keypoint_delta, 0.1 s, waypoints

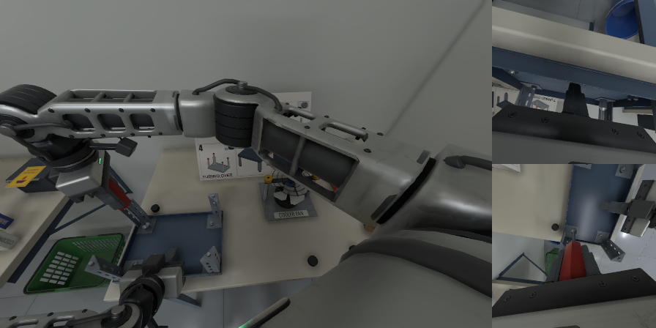R -295 322 207, 0 100 0, 47 0 -88, 29. L -194 480 134, -5 70 72, -100 0 -7, 0. Base. Head -26 46. Camera 499, 0 72 70, 100 0 0

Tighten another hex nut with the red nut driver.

R500501501507500490497500508 L500503501499501498499501498 B500500500 E499499
